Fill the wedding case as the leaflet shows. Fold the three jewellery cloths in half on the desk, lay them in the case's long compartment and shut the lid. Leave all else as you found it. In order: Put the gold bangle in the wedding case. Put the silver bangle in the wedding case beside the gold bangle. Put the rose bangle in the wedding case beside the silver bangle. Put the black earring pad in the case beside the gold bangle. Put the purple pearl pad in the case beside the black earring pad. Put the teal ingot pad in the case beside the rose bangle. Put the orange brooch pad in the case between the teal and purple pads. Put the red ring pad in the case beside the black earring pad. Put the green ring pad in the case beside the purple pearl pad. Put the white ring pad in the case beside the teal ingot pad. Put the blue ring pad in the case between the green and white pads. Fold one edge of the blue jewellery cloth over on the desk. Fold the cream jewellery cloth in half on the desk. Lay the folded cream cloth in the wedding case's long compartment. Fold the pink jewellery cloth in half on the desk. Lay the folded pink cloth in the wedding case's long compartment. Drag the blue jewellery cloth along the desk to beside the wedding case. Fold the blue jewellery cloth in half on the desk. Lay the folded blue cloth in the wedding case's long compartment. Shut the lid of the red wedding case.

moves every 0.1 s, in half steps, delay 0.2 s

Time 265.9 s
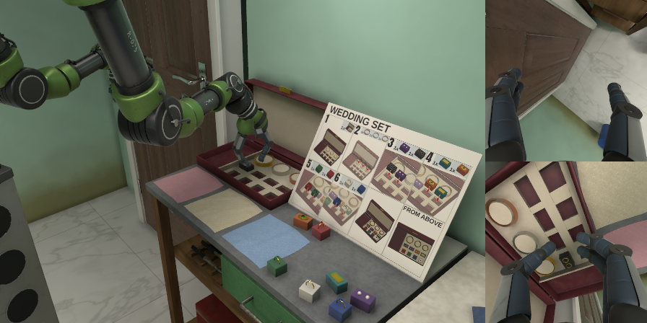C529 R504657538500600500404500472031t500475645i512524646m488524647e451588454 L411641597525588541455548425126t500575645i512426647m488426647e361587513

R523498407498546501500
R523498407500546500500
R524498409499546498500
R524500409499544498500
R527500412498544501500
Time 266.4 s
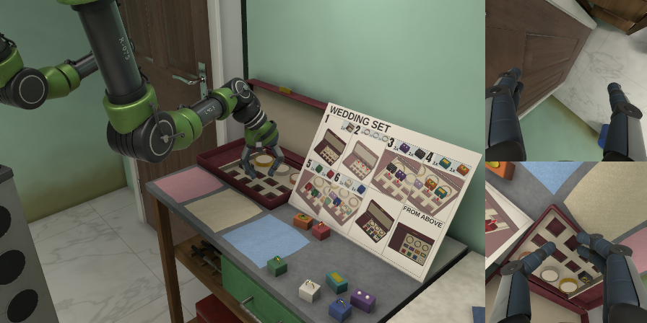C529 R509656517500600501400499507031t500475645i512524646m488524647e448591444 L411641597525588541455548425126t500575645i512426647m488426647e361587513

R528500418498544501500
R529500422498546501500
R530500424498546501500
R530500424500546500500
R530500424499544498500
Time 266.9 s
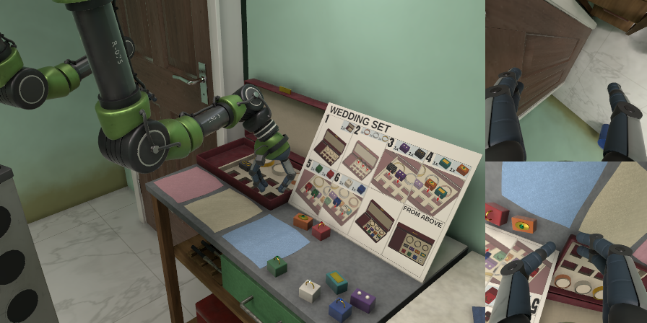C529 R515657498500600500408500540031t500475645i512524646m488524647e446592438 L411641597525588541455548425126t500575645i512426647m488426647e361587513

R530500424499544498500
R530500424498544501500
R530500424498546501500
R530500424498546501500
R530500424499546498500
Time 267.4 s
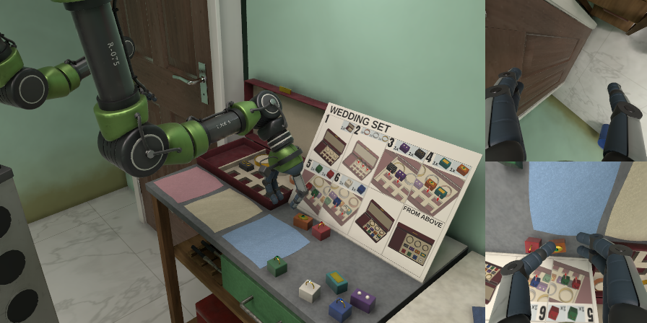C529 R522657482500600501428499569031t500475645i512524646m488524647e446592435 L411641597525588541455548425126t500575645i512426647m488426647e361587513

R528500425500544500500
R528500425498544501500
R530500426498544501500
R530500426498546499500
R530500426499546498500
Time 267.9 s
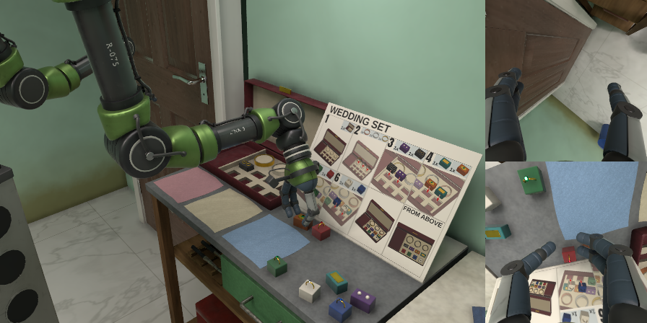C529 R529657465500600501456499590031t500475645i512524646m488524647e448591435 L411641597525588541455548425126t500575645i512426647m488426647e361587513

R530500424500544500500
R530500424500544500500
R531500428498544501500
R530502432498546501500
R533502436498546501500
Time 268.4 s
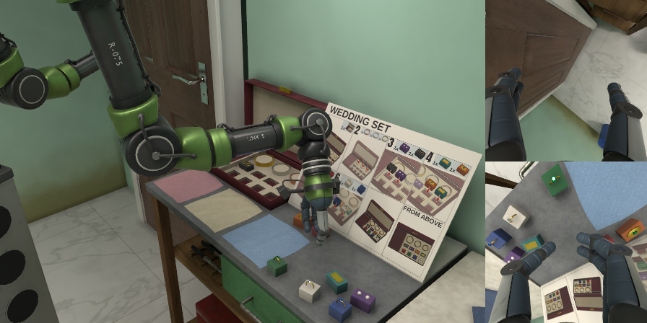C529 R536657449500600501489499599031t500475645i512524646m488524647e454591435 L411641597525588541455548425126t500575645i512426647m488426647e361587513

R533504438500546500500
R536504439500544500500
R536504441499544498500
R536502441498544501500
R534502441498544501500
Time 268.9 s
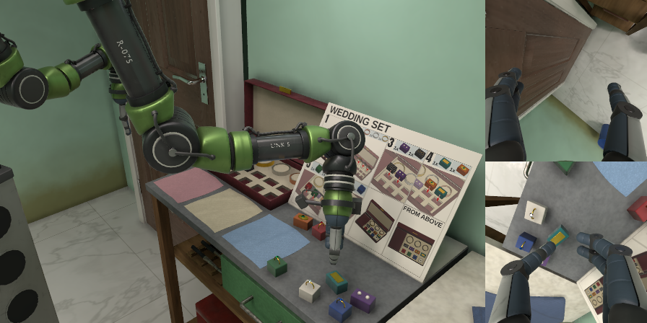C529 R544659434500600501524499597031t500475645i512524646m488524647e464589434 L411641597525588541455548425126t500575645i512426647m488426647e361587513

R535502443500544500500
R532504448500542500500
R527504454500536500500
R521506461500530500500
R514512474499520498500
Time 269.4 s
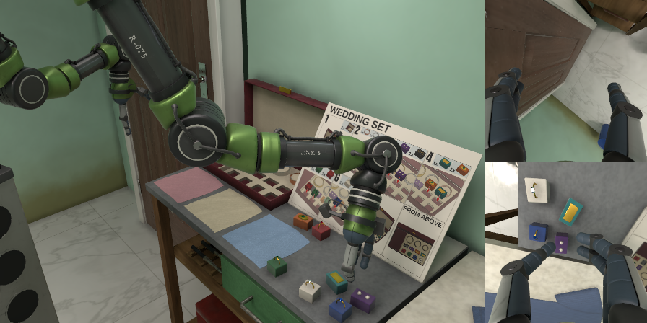C529 R552660422500600500555500583031t500475645i512524646m488524647e478584431 L411641597524588541455548425126t500575645i512426647m488426647e361587513

R507520486
R500522494
R498516499
R498508499
R498502501500500500500
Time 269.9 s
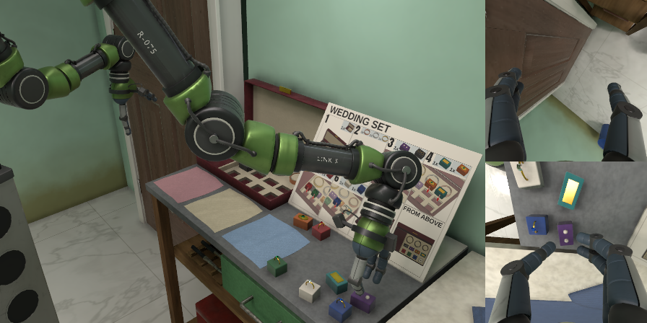C529 R556663416500600500566500575031t500475645i512524646m488524647e485580429 L411641597524588541455548425126t500575645i512426647m488426647e361587513

hold
hold
hold
R498500499t500498500i500502500m500502500
R498502499
R498506499
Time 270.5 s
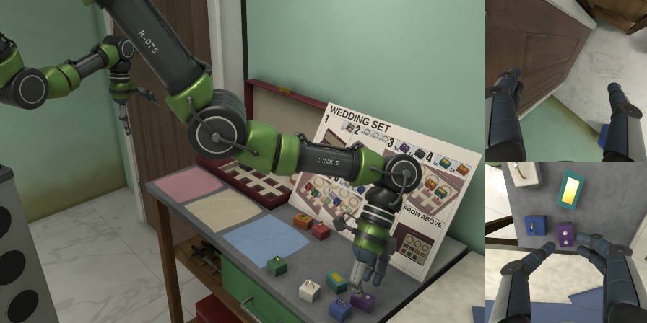C529 R556665416500600500566500575031t500475645i512524646m488524647e486580429 L411641597524588541455548425126t500575645i512426647m488426647e361587513

R498510499
R498516499
R498520501
R496520501
R496520501
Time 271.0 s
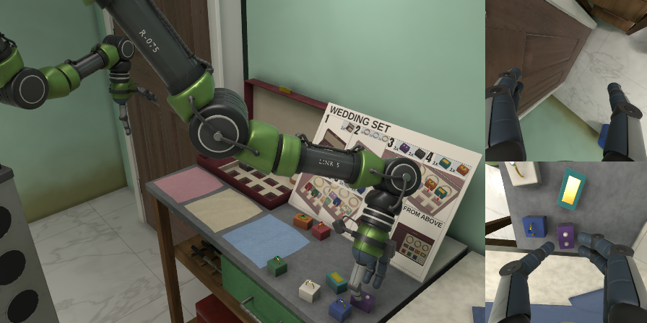C529 R556667416500600500566500575035t500473645i512526646m488526647e487579429 L411641597524588541455548425126t500575645i512426647m488426647e361587513

R496520499
R498516499
R498510499
R498504501
R498502501
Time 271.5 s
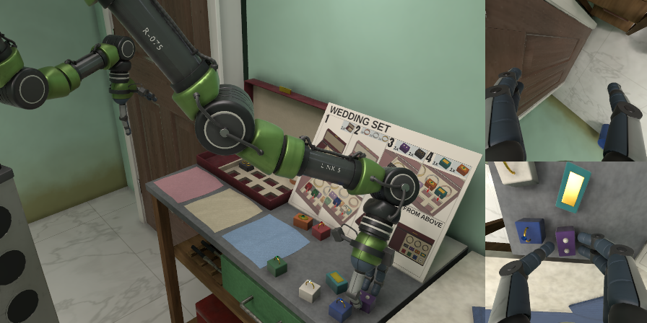C529 R556672416500600500566500575035t500473645i512526646m488526647e490578429 L411641597524588541455548425126t500575645i512426647m488426647e361587513

hold
hold
hold
Rt500503500i500496500m500496500
Rt500504500m500495500
Ri500496500m500495500
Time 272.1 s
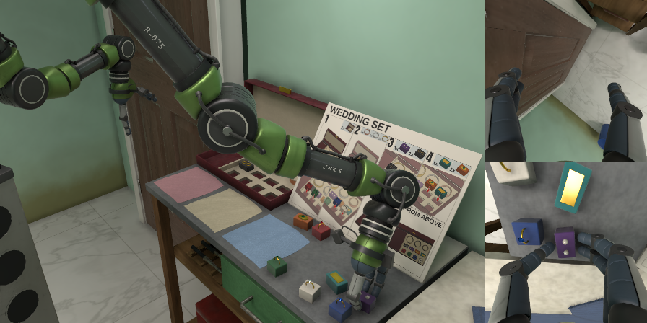C529 R556673416500600500566500575035t500474645i512526646m488526647e490577429 L411641597524588541455548425126t500575645i512426647m488426647e361587513

Rt500504500i500496500m500495500
Rt500504500i500496500m500495500
Rt500499500i500496500m500499500
Rt500502499i500499499m500498499
Rt500506498i500496499m500495498
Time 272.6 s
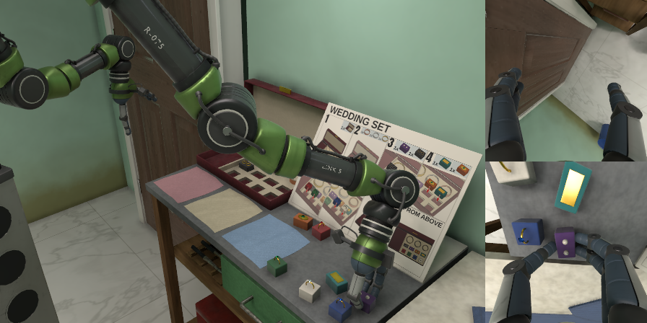C529 R556673416500600500566500575026t500478645i512521647m488520647e490577429 L411641597524588541455548425126t500575645i512426647m488426647e361587513

Rt500511497i500494498m500492498
Ri500493498m500492498
Rt500510497m500491497
Ri500492498
hold
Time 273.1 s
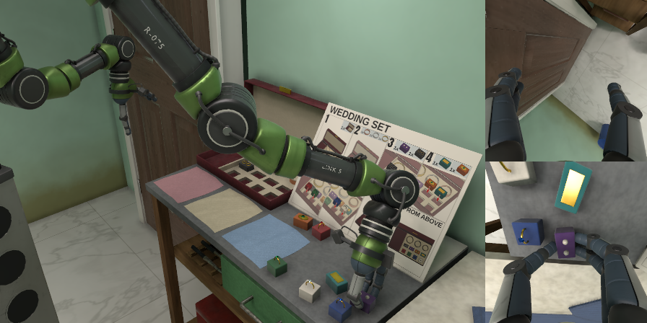C529 R556673416500600500566500575024t500479645i512520646m488519647e490577429 L411641597524588541455548425126t500575645i512426647m488426647e361587513

hold
R498494499
R498488499
R498478499
R498468499
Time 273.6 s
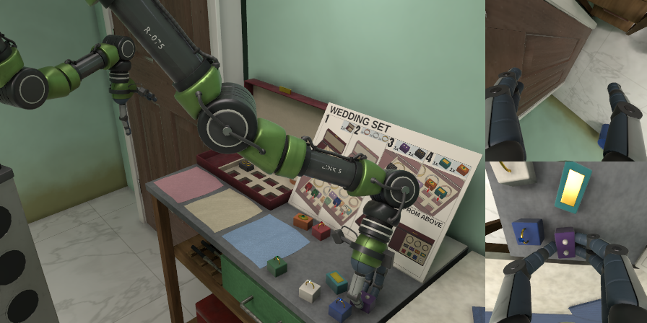C529 R556673416500600500566500575023t500479645i512520646m488519647e490577429 L411641597524588541455548425126t500575645i512426647m488426647e361587513

R496456501
R496448501
R493444506500498500500
R491446513500494500500
R484460525500482500500
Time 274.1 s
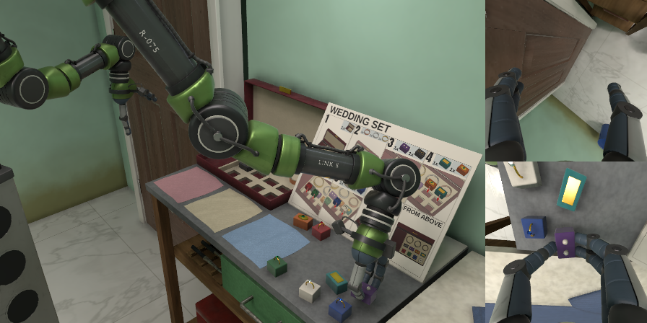C529 R556666417500600500566500575023t500479645i512520646m488519647e486580429 L411641597524588541455548425126t500575645i512426647m488426647e361587513

R479472537500470500500
R471484549500460500500
R468492554500458500500
R468496558500456500500
R468496558500456500500
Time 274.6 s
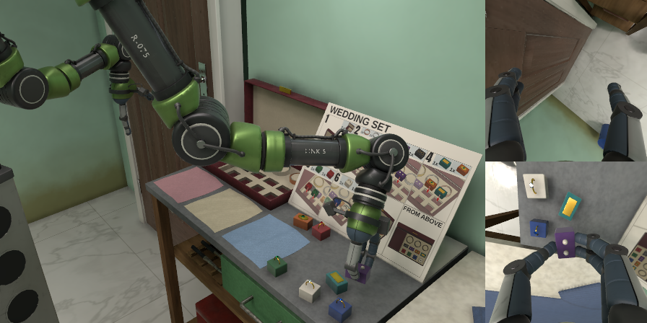C529 R552658423500600500554500584023t500479645i512520646m488519647e477584432 L411641597524588541455548425126t500575645i512426647m488426647e361587513

R469496558500456500500
R467496556500456500500
R467496556500456500500
R467496556500456500500
R468496558500456500500
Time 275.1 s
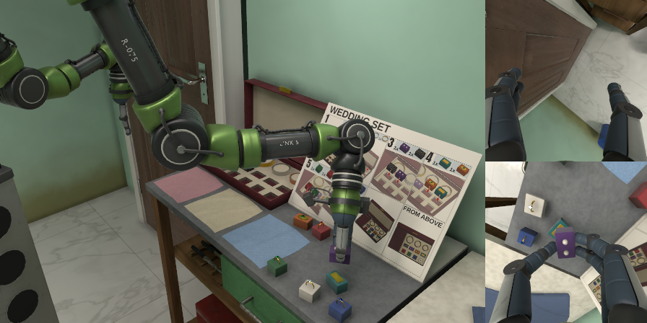C529 R546657436500600500523500597023t500479645i512520646m488519647e466588435 L411641597524588541455548425126t500575645i512426647m488426647e361587513

R468496558502456499500
R469496558502456499500
R469498556502458499500
R469498558500458500500
R470498559500456500500
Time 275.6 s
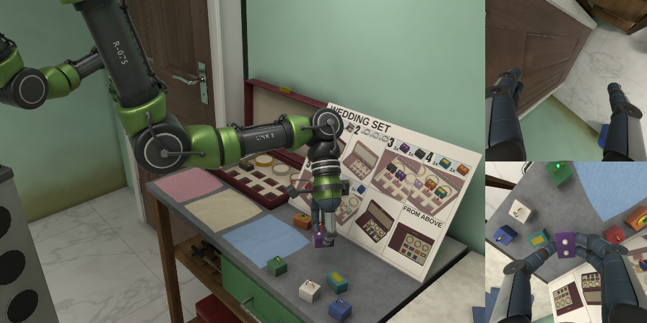C529 R539656449500600500489500599023t500479645i512520646m488519647e457590436 L411641597524588541455548425126t500575645i512426647m488426647e361587513

R470498559500456500500
R470498559502456499500
R470498559502456499500
R470498559502456499500
R472498561502456499500
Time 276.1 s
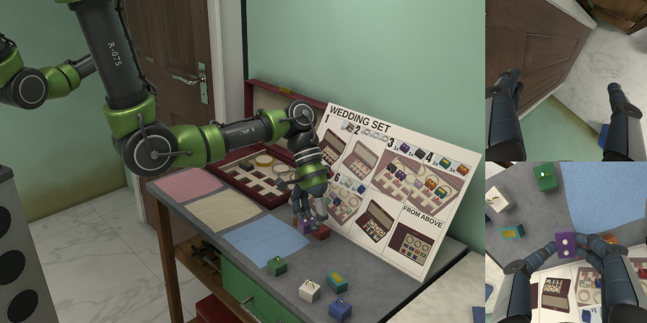C529 R533656462500600499457501590023t500479645i512520646m488519647e450591436 L411641597524588541455548425126t500575645i512426647m488426647e361587513

R472498561502458499500
R472498561500458500500
R470500559500456500500
R472500559500456500500
R470500559502456499500
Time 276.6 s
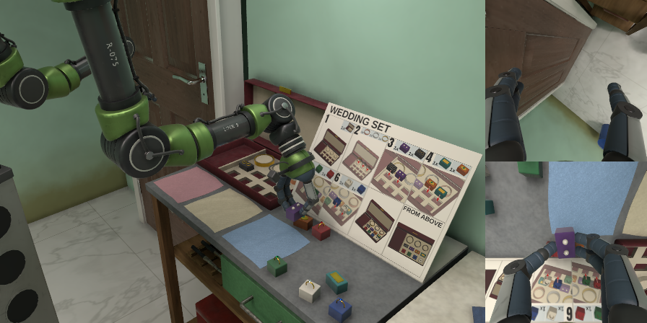C529 R527656476500600500429500571023t500479645i512520646m488519647e447592435 L411641597524588541455548425126t500575645i512426647m488426647e361587513

R472498561502456499500
R471498561502456501500
R472498561501456502500
R472498559500456500500
R472498559502456499500
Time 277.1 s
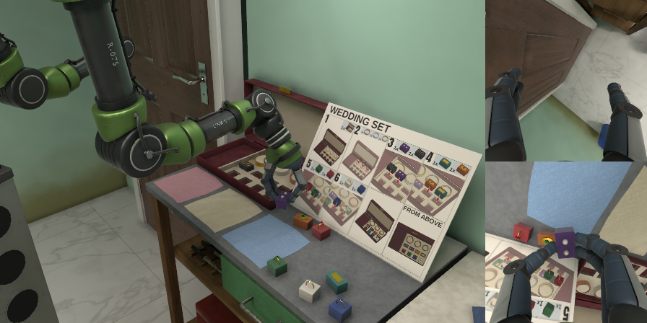C529 R521656489500600500410500543023t500479645i512520646m488519647e445592435 L411641597524588541455548425126t500575645i512426647m488426647e361587513

R470498559502456499500
R472498561502456499500
R473498563502458499500
R474500569501458502500
R478502576501456502500
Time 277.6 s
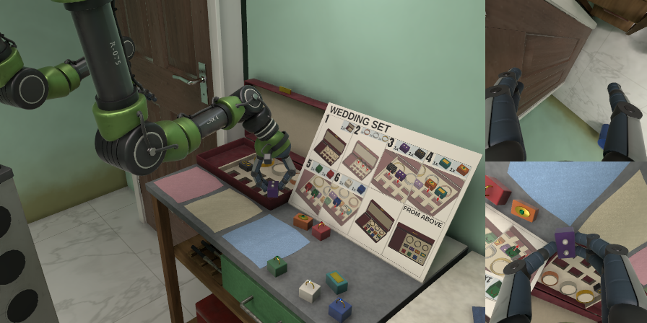C529 R515656503500600499401500510023t500479645i512520646m488519647e445592437 L411641597524588541455548425126t500575645i512426647m488426647e361587513

R483502585502456499500
R487504592502456499500
R486504597502456499500
R488502596502456499500
R487502594502458499500
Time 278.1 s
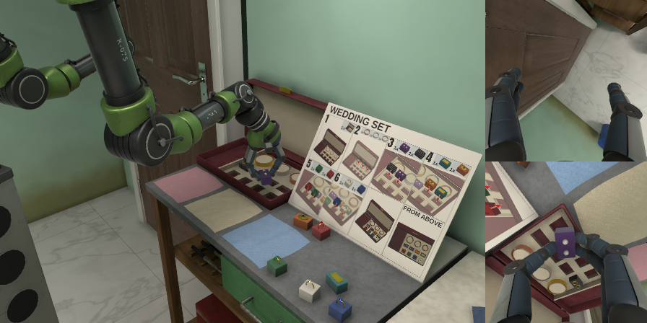C529 R510657521500600499403500477023t500479645i512520646m488519647e448591444 L411641597524588541455548425126t500575645i512426647m488426647e361587513

R487504592502458501500
R488508582500462500500
R490512567500466500500
R493524543502478499500
R496534524
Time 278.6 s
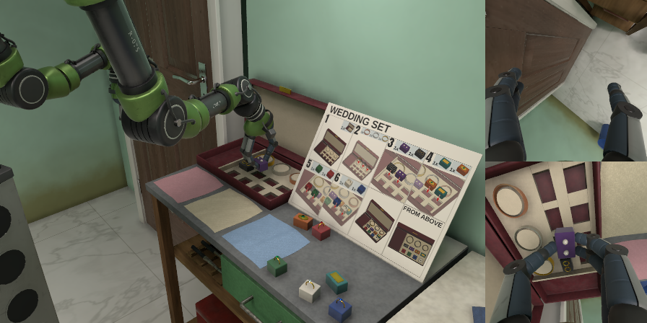C529 R508659542500600500415500447023t500479645i512520646m488519647e454587457 L411641597524588541455548425126t500575645i512426647m488426647e361587513

R498538509
R499534502
R499526498
R499516498
R499508498
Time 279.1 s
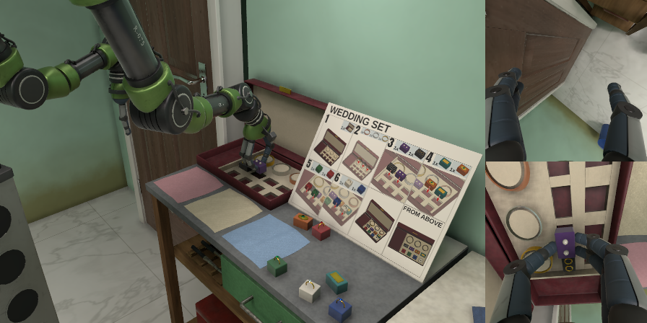C529 R507666548500600500421500439023t500479645i512520646m488519647e456584463 L411641597525588541455548425126t500575645i512426647m488426647e361587513

hold
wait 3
R499500496
hold
R499502496
R499504498i500491497m500492498
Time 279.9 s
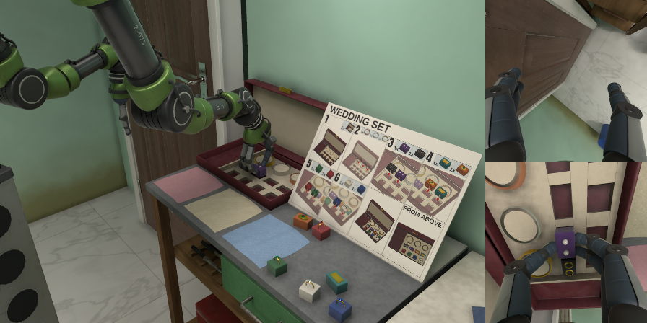C529 R507668549500600500421500439023t500479645i512520646m488519647e456584464 L411641597525588541455548425126t500575645i512426647m488426647e361587513

R499504498
R498504499
R498504499
R499504498
R499506498
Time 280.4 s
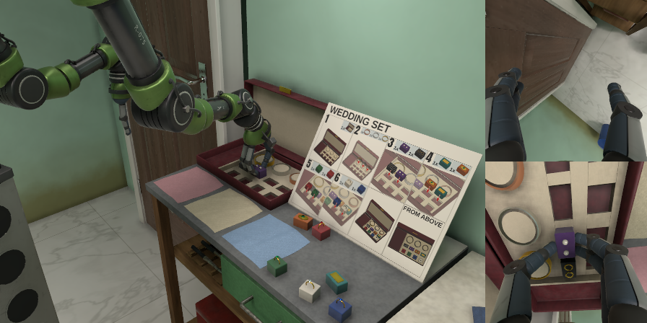C529 R507669548500600500421500439023t500479645i512519646m488519647e457584464 L411641597525588541455548425126t500575645i512426647m488426647e361587513

R499506498
R499508498
R499498498
hold
hold
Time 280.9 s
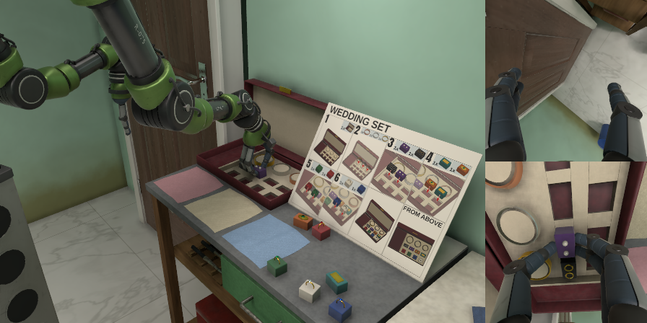C529 R507670549500600500421500439023t500479645i512519646m488519647e457583465 L411641597525588541455548425126t500575645i512426647m488426647e361587513

hold
R499498496
hold
hold
hold
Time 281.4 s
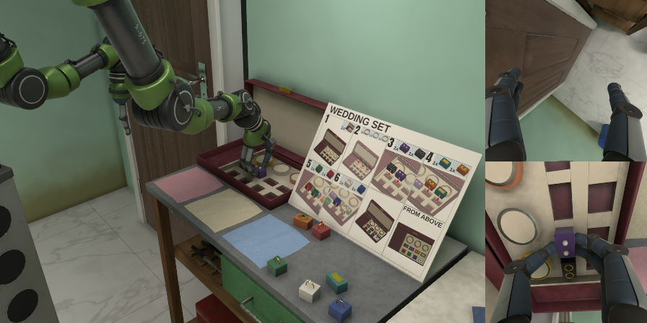C529 R507669549500600500421500439023t500479645i512519646m488519647e457584465 L411641597525588541455548425126t500575645i512426647m488426647e361587513

R498498499
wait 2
R498500501
R498502501
R499504498
R499504498
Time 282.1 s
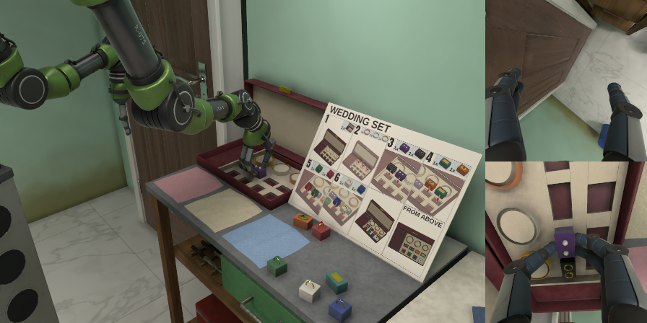C529 R507670549500600500421500439023t500479645i512519646m488519647e457584464 L411641597525588541455548425126t500575645i512426647m488426647e361587513

R499506498
R499506498
R499506496
R499498498i500493498m500491497
hold
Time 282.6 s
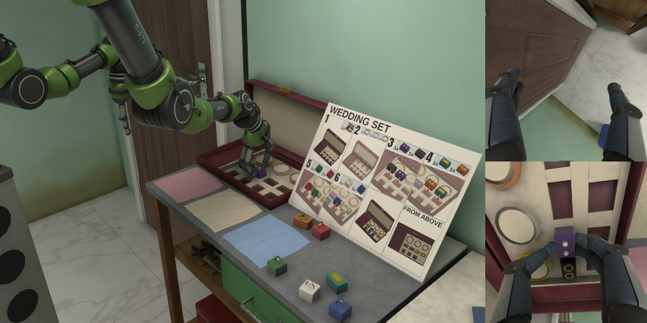C529 R507670549500600500421500439023t500479645i512519646m488519647e457583465 L411641597525588541455548425126t500575645i512426647m488426647e361587513

hold
hold
hold
hold
R499498496
hold
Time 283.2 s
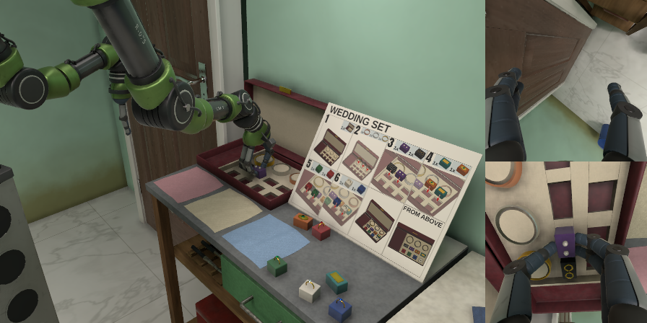C529 R507670549500600500421500439023t500479645i512519646m488519647e457583465 L411641597525588541455548425126t500575645i512426647m488426647e361587513

R499496498
hold
R498498501
R498498499503500503500
R499498498505500505500
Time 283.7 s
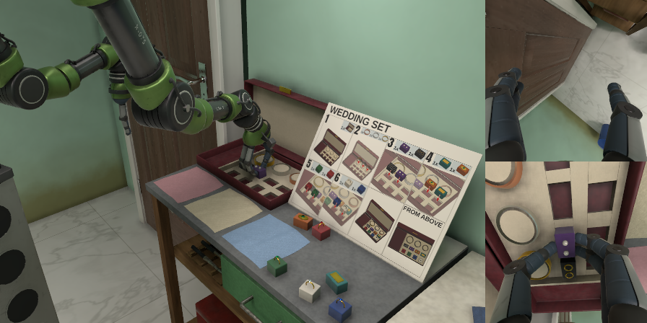C529 R507670549500600500421500439023t500479645i512520646m488519647e457584465 L411641597525588541455548425126t500575645i512426647m488426647e361587513

R501500496508500506500
R501502496508500506500
R501502496508500506500
R501504496507500504500
R501504496507500504500
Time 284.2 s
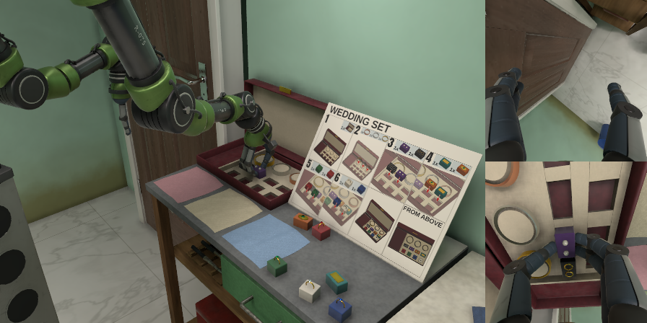C529 R507670549496600504421500439023t500479645i512520646m488519647e457584463 L411641597525588541455548425126t500575645i512426647m488426647e361587513

hold
R499502498
R499502498
hold
hold
